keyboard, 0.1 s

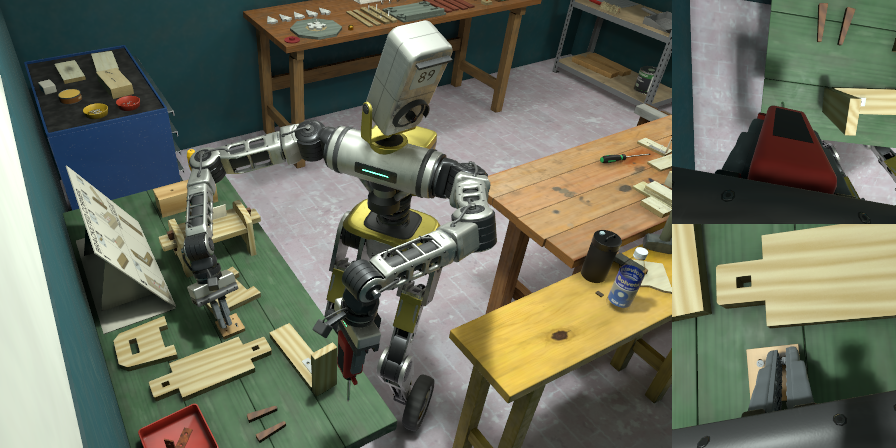R -270 1125 999, 27 89 -37, -81 0 -59, 7. L 42 933 737, -8 100 -3, -40 0 92, 42. Base. Camera 1988, 1 63 78, 100 -1 0

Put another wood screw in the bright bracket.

R> d15 r8 s9 q1 x2 L> x10
